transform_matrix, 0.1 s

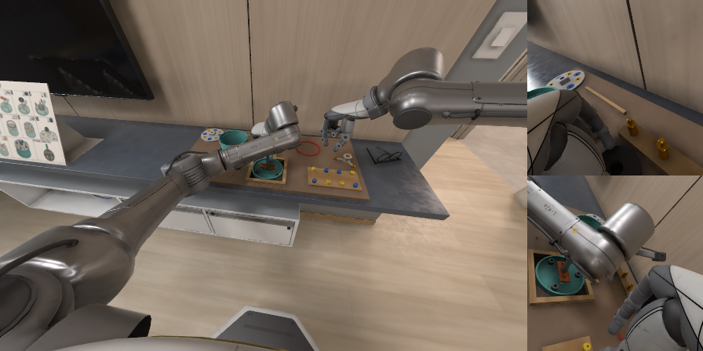R 597 -122 169, 0 0 -100, 69 73 0, 7, tips 16 34 134, 17 67 135, 6 47 80, -11 44 71. L 774 102 26, 28 -11 -95, -39 -92 -1, 27, tips 14 -19 122, 17 -77 123, 7 -47 79, -10 -44 70. Base. Head 9 45. Camera 136 11 480, 69 11 -71, 15 -99 0
right matrix: -0.728 0.686 0.002 0.597 0.686 0.728 0.000 -0.122 -0.001 0.002 -1.000 0.169; gripper: 0.007; thumb: 0.016 0.034 0.134; index: 0.017 0.067 0.135; middle: 0.006 0.047 0.080; ring: -0.011 0.044 0.071
left matrix: 0.880 -0.387 0.277 0.774 -0.372 -0.922 -0.107 0.102 0.297 -0.009 -0.955 0.026; gripper: 0.027; thumb: 0.014 -0.019 0.122; index: 0.017 -0.077 0.123; middle: 0.007 -0.047 0.079; ring: -0.010 -0.044 0.070
base: 0.000 0.000 0.000
head: 0.154 0.789

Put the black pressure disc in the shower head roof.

right matrix: -0.728 0.686 0.002 0.597 0.686 0.728 -0.001 -0.122 -0.002 0.000 -1.000 0.169
left matrix: 0.879 -0.387 0.278 0.773 -0.372 -0.922 -0.107 0.102 0.297 -0.010 -0.955 0.033; gripper: 0.012; thumb: 0.015 -0.026 0.121; index: 0.018 -0.070 0.121; middle: 0.007 -0.047 0.076; ring: -0.010 -0.044 0.068
base: 0.000 0.000 0.001
